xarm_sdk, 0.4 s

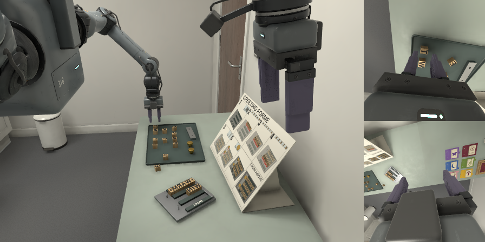R 512 -358 532, 15 -1 -99, -1 -100 1, 94. L 267 570 65, 0 0 -100, 100 0 0, 34. Base. Camera 348 -714 697, 4 89 -45, 100 -6 -2
right.set_servo_cartesian([512.0, -358.0, 532.4, 179.4, -8.4, -0.4])
right.set_gripper_position(850)
left.set_servo_cartesian([267.3, 569.7, 64.8, 179.8, 0.1, 89.9])
left.set_gripper_position(308)
base.move(0.0, 0.0, 0.0)

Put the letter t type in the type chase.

right.set_servo_cartesian([512.0, -358.1, 532.6, 179.3, -8.4, -0.4])
left.set_servo_cartesian([265.4, 579.5, 48.5, 179.8, 0.3, 90.9])
base.move(0.0, -0.2, 0.0)
